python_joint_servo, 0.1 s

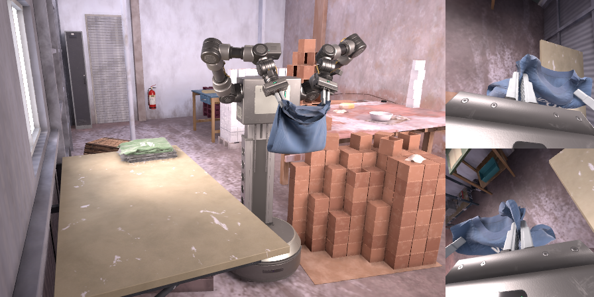R joints 134 25 -106 110 -61 2 6, 583 -99 1226, 58 25 -77, 1 -95 -30, 6. L joints 140 23 -116 112 -52 4 9, 582 107 1225, 59 -24 -77, 1 -95 31, 7. Torso joints 738. Base. Camera 2091 -678 1467, -94 18 -27, 19 98 0
right.servo_j([2.330, 0.435, -1.854, 1.928, -1.061, 0.034, 0.097])
right.gripper.move(0.006)
left.servo_j([2.441, 0.405, -2.031, 1.948, -0.908, 0.069, 0.150])
left.gripper.move(0.007)
torso.move(0.738)
base.move(0.000, 0.000, 0.000)

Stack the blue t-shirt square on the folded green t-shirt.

right.servo_j([2.330, 0.437, -1.854, 1.928, -1.059, 0.034, 0.092])
right.gripper.move(0.004)
left.servo_j([2.440, 0.401, -2.030, 1.945, -0.908, 0.070, 0.151])
left.gripper.move(0.008)
base.move(0.000, 0.000, -0.041)
